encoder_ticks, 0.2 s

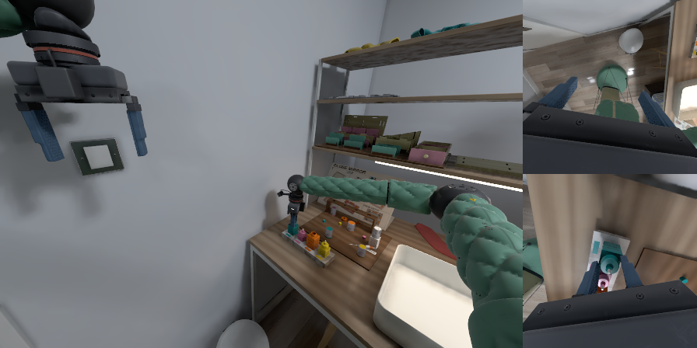R joints 91 56 -99 96 90 -82 -11, 812 -385 94, 0 0 -100, 78 -63 -1, 38. L joints 130 48 -86 121 -49 104 -101, 498 153 563, 0 0 -100, 0 -100 0, 110. Torso joints 610. Base. Camera 152 -27 629, 90 -26 -35, -27 -96 0
3084,2690,922,3142,3068,1120,1922,38,3528,2593,1071,3421,1491,3228,899,110,610,0,0,2048

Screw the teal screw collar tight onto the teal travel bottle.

3083,2690,923,3142,3069,1120,1919,24,3528,2593,1071,3421,1491,3228,899,110,610,0,0,2048
